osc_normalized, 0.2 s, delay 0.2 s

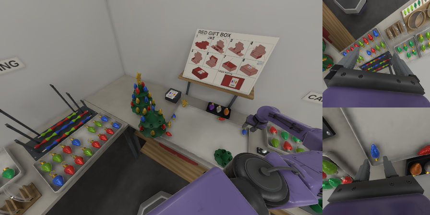R 211 -778 63, 11 -21 -97, 90 44 1, 40. L 475 400 424, 0 0 -100, 21 98 -1, 94. Base. Head -28 46. Camera 122 -38 710, 61 -32 -72, -47 -88 0

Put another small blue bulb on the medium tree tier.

[-0.001, -0.001, -0.013, 0.000, 0.000, 0.000, 0.15, 0.000, 0.000, 0.000, 0.000, 0.000, 0.000, -1.00, 0.000, 0.000, 0.000, 0.000, 0.000]
